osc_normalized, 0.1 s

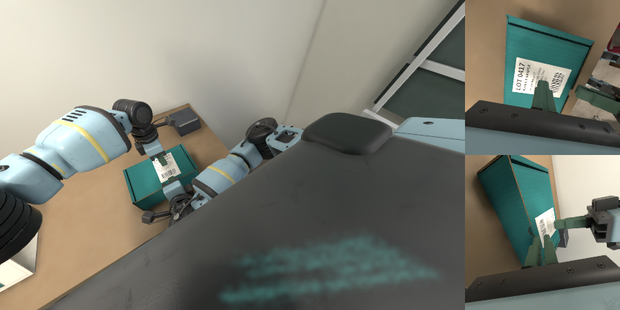R 447 -21 103, 91 -5 -42, 42 -2 91, 8. L 536 -26 111, -11 1 -99, -99 3 11, 0. Base. Camera 127 -43 586, 48 -35 -80, -59 -81 0

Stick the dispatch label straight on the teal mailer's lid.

[-0.005, -0.050, 0.020, 0.000, 0.000, 0.000, 0.84, -0.004, 0.003, 0.001, 0.000, 0.000, 0.000, 0.27, 0.000, 0.000, 0.000]
